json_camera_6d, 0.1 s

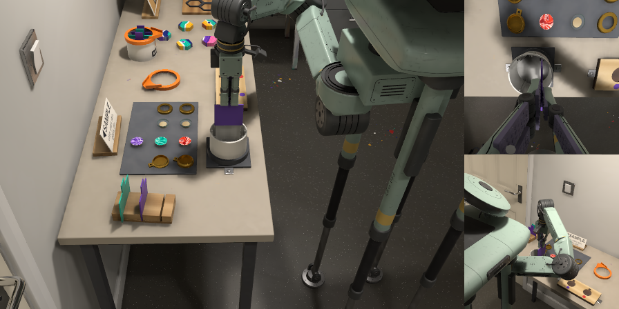R -7 -143 1196, -2 73 69, -4 -69 73, 2. Base. Camera 886, 2 -73 -69
{"arm": {"position": [-0.007, -0.143, 1.196], "rotation": [-0.999, 0.012, -0.044, -0.041, -0.686, 0.726], "gripper": 0.002}, "base": [0.000, 0.000, 0.000]}

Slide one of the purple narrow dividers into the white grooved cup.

{"arm": {"position": [-0.007, -0.130, 1.208], "rotation": [-0.999, 0.011, -0.044, -0.039, -0.686, 0.727], "gripper": 0.000}, "base": [0.000, 0.000, 0.000]}
